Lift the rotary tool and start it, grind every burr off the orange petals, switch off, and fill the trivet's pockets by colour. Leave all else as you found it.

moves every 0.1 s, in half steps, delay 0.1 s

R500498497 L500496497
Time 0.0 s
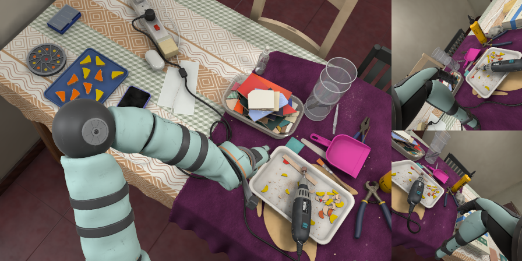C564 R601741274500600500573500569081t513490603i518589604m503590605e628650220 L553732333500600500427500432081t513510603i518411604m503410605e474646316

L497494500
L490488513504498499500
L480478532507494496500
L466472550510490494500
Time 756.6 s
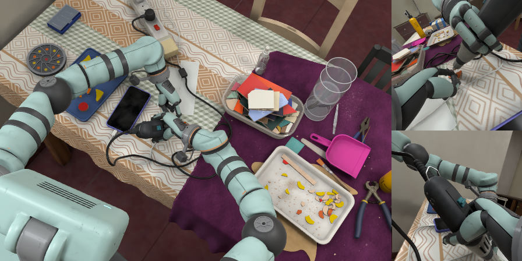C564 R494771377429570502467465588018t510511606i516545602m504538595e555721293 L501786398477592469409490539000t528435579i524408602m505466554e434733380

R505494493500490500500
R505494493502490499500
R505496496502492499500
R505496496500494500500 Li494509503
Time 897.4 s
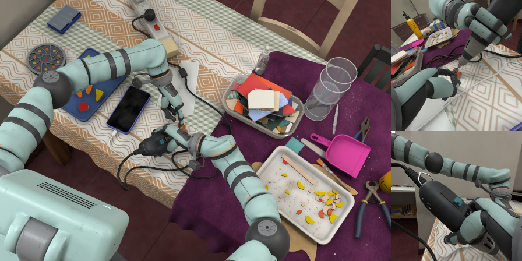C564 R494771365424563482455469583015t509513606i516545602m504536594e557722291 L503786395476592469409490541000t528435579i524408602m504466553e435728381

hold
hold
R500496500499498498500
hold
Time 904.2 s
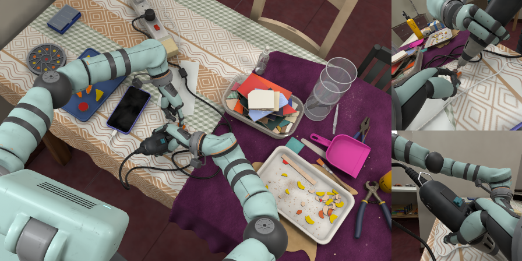C564 R495771366425563481453469583015t509513606i516545602m504536594e555722292 L503786395476592469409490541000t528435579i524408602m504466553e435728381

R502496499500498500500 Li493511504
hold
Li493510504
Li493509503
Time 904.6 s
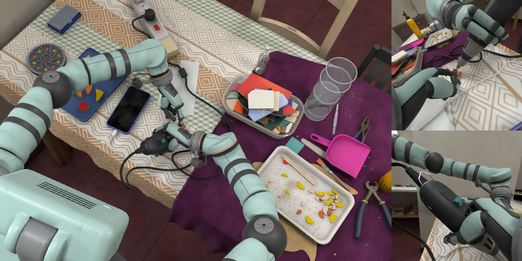C564 R495771366425563480453469583015t509513606i516545602m504536594e555722293 L503786395476592469409490541000t528435579i524408602m504466553e435728381

Li493512503
Li493513503
Li493512503
Li493511503
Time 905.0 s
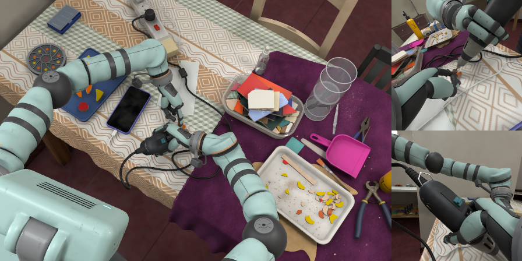C564 R495771366425563480453469583015t509513606i516545602m504536594e555722293 L503786395476592469409490541000t528435579i524408603m504466553e435728381

Li493510502
hold
hold
Li494509502
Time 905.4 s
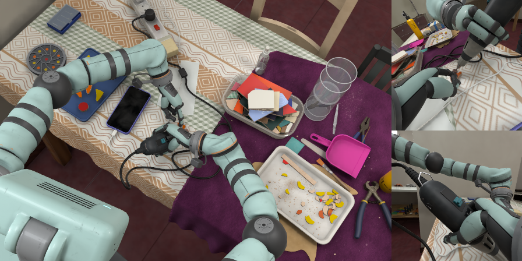C564 R495771366425563480453469583015t509513606i516545602m504536594e555722293 L503786395476592469409490541000t528435579i524408602m504466553e435728381

hold
hold
R500498500 Li493510503
hold
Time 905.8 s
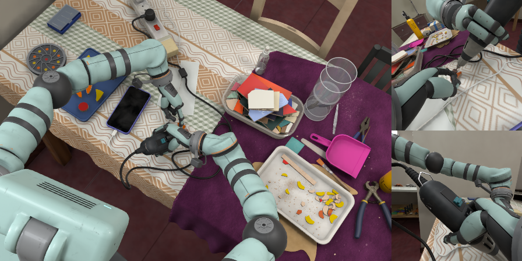C564 R495771366425563480453469583015t509513606i516545602m504536594e555722293 L503786395476592469409490541000t528435579i524408602m504466553e435728381

R500496500500498500500
hold
hold
hold
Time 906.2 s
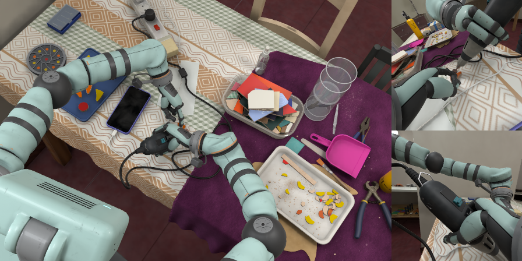C564 R495771366425563480452469582015t510513606i516545602m504536594e555722293 L503786395476592469409490541000t528435579i524408602m504466553e435728381

R502496499
hold
hold
hold
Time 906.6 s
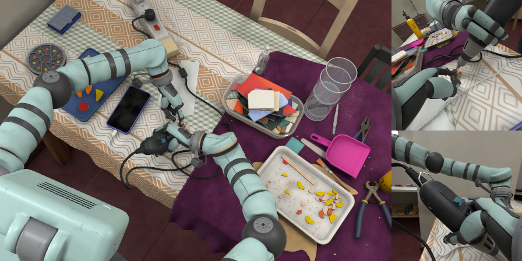C564 R495771366425563480452469582015t510513606i516545602m504536594e555722293 L503786395476592469409490541000t528435579i524408602m504466553e435728381

hold
Li493510504
hold
hold
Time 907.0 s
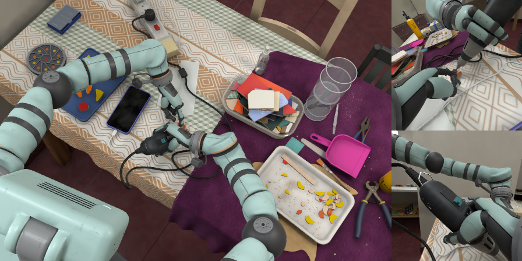C564 R495771366425563480452469582015t510513606i516545602m504536594e555722293 L503786395476592469409490541000t528435579i524408602m504466553e435728381

Li493509503
Li493510503
hold
hold
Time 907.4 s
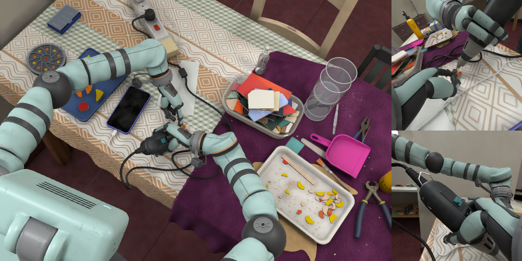C564 R495771366425563480452469582015t510513606i516545602m504536594e555722293 L503786395476592469409490541000t528435579i524408603m504466553e435728381

Li493511503
hold
R501496502
Li493510502
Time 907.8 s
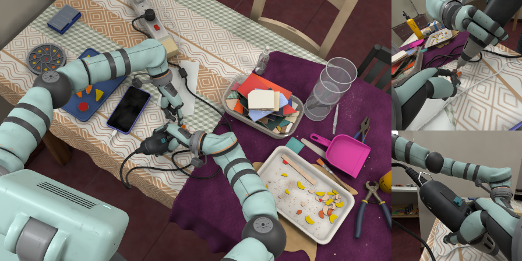C564 R495771366425563480452469582015t510513606i516545602m504536594e555722293 L503786395476592469409490541000t528435579i524408603m504466553e435728381

hold
R500496500502498499500
Li493511502
R502496499500498500500
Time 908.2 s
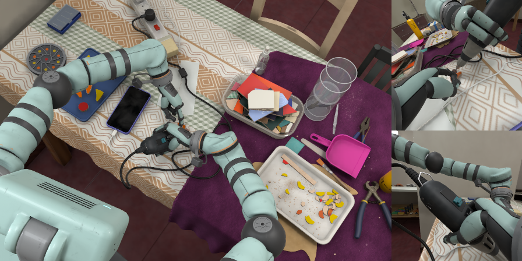C564 R495771366425563480452469582015t510513606i516545602m504536594e555722293 L503786395476592469409490541000t528435579i524408602m504466553e435728381

hold
R500496500
hold
hold
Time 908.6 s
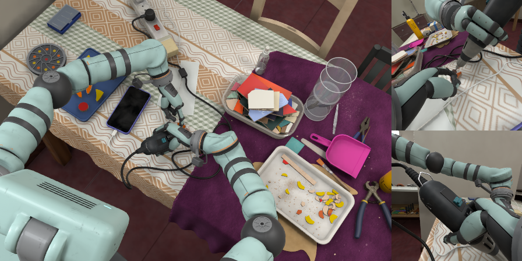C564 R496771366425563479451469582015t510513606i516545602m504536594e554722293 L503786395476592469409490541000t528435579i524408601m504466553e435728381

hold
hold
hold
Li494510503
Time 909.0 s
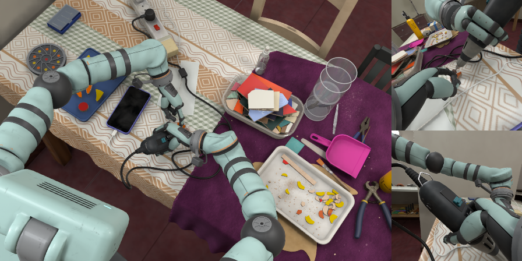C564 R495771366425563479451469582015t510513606i516545602m504536594e554722293 L503786395476592469409490541000t528435579i524408601m504466553e435728381

hold
Li494510504
R502496499500498500500
Li493511504
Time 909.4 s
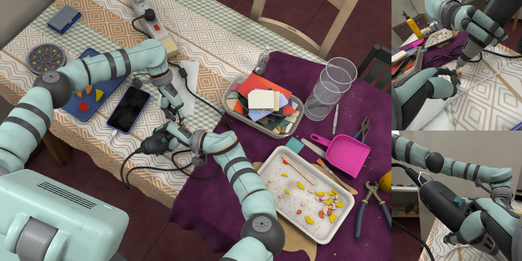C564 R495771366425563479451469582015t510513606i516545602m504536594e554722293 L503786395476592469409490541000t528435579i524408602m504466553e435728381

hold
Li493510503
R500496500 Li493511503
hold
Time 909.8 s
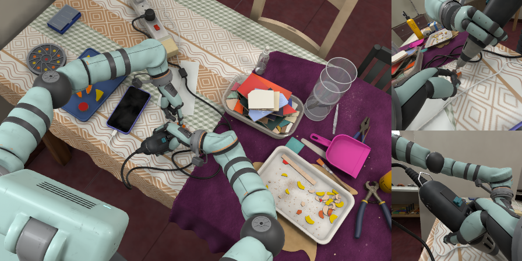C564 R496771366425563479451469582015t510513606i516545602m504536594e554722293 L503786395476592469409490541000t528435579i524408603m504466553e435728381

hold
hold
Li494511502
hold
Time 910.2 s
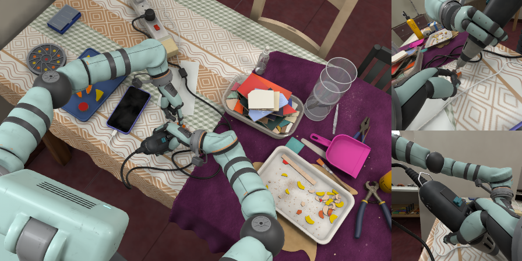C564 R495771366425563479451469582015t510513606i516545602m504536594e554722294 L503786395476592469409490541000t528435579i524408603m504466553e435728381

Li494509502
hold
hold
R503496500500498500500
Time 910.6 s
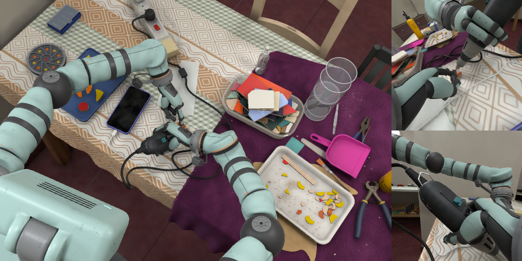C564 R495771366425563479451469582015t510513606i516545602m504536594e554722294 L503786395476592469409490541000t528435579i524408602m504466553e435728381

hold
R500498500
hold
hold
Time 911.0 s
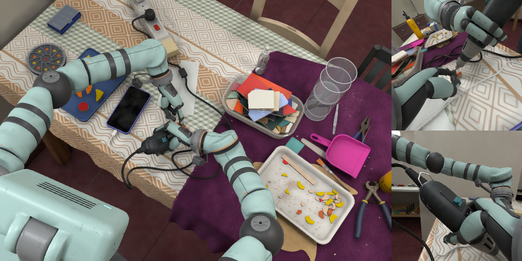C564 R496771366425563478451469581015t510513606i516545602m504536594e554722294 L503786395476592469409490541000t528435579i524408602m504466553e435728381

hold
hold
hold
hold
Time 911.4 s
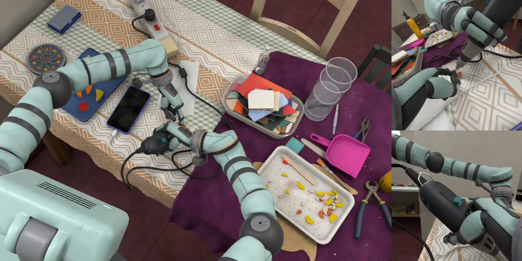C564 R496771367425563478451469581015t510513606i516545602m504536594e554722294 L503786395476592469409490541000t528435579i524408602m504466553e435728381

hold
hold
hold
Li494509503
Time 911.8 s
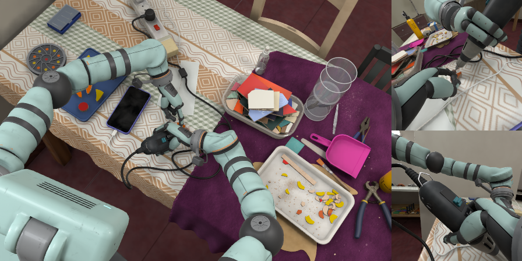C564 R496771367425563478451469581015t510513606i516545602m504536594e554722294 L503786395476592469409490541000t528435579i524408602m504466553e435728381

hold
Li493508503
hold
hold
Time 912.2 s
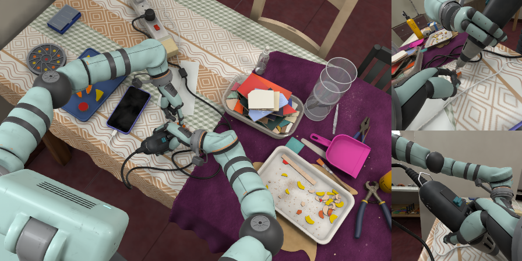C564 R496771367425563478451469581015t510513606i516545602m504536594e554722294 L503786395476592469409490541000t528435579i524408602m504466553e435728381

hold
R503496500 Li494508502
R503494500500496500500
hold
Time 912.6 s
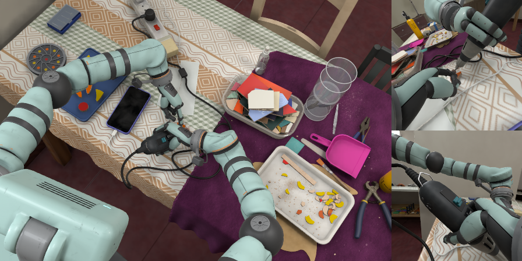C564 R496771367425563478451469581015t510513606i516545602m504536594e553722294 L503786395476592469409490541000t528435579i524408602m504466553e435728381

R502496499
hold
hold
Li493509503
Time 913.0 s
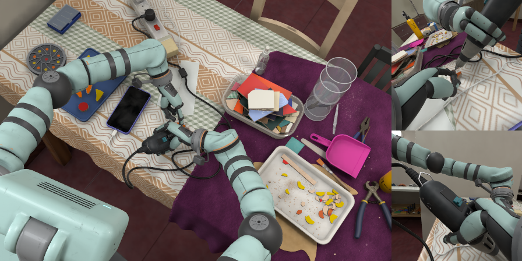C564 R496771367425563477450469581015t510513606i516545602m504536594e553722294 L503786395476592469409490541000t528435579i524408602m504466553e435728381

hold
hold
hold
hold
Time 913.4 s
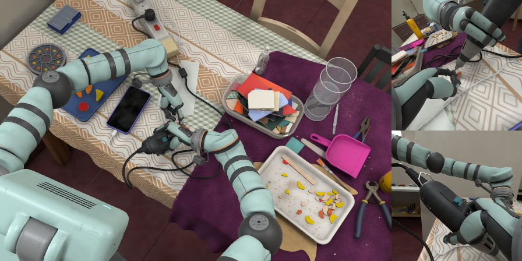C564 R496771367425563477450469581015t510513606i516545602m504536594e553722294 L503786395476592469409490541000t528435579i524408602m504466553e435728381

hold
hold
hold
hold
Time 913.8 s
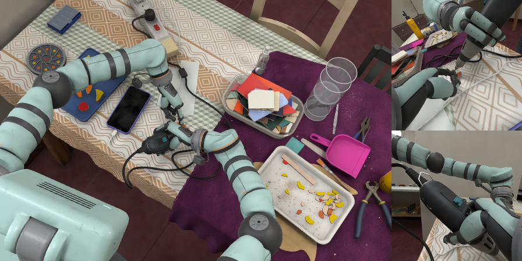C564 R496771367425563477450469581015t510513606i516545602m504536594e553722294 L503786395476592469409490541000t528435579i524408602m504466553e435728381

hold
hold
R501496502
hold
